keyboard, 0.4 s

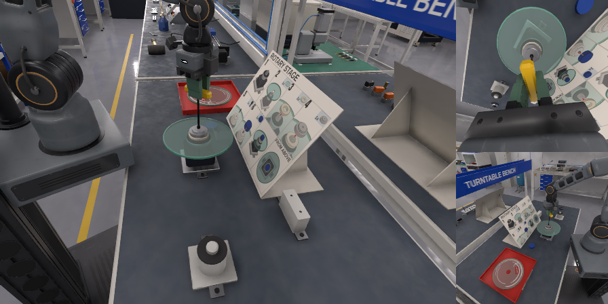R -57 274 581, 0 100 -1, 54 0 84, 17. Base. Camera 511, 4 63 78, 100 -6 0

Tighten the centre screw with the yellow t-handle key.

> f1 s1 i1 e42 x17
